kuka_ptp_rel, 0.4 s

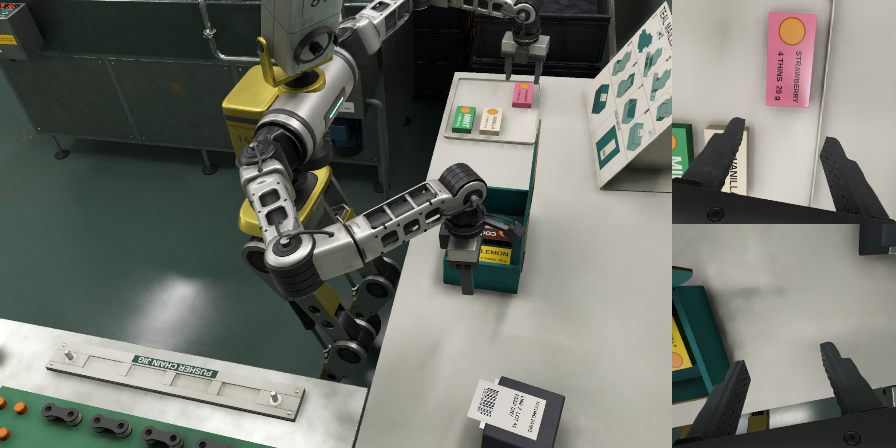R joints 101 56 -89 100 94 -95 39, 466 -271 182, 10 1 -100, 9 -100 0, 60. L joints 111 75 -114 86 -90 87 -84, 432 497 110, 1 11 -99, 100 -7 0, 64. Torso joints 402. Base. Camera 604 -1016 1072, -33 63 -70, 92 36 -11

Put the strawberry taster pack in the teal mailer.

R: PTP_REL {A1 -0.02, A2 0.08, A3 0.01, A4 0.05, A5 -0.01, A6 0.03, A7 -0.03}
L: PTP_REL {A1 -5.21, A2 -0.89, A3 -0.65, A4 -10.86, A5 1.24, A6 -4.92, A7 -1.92}
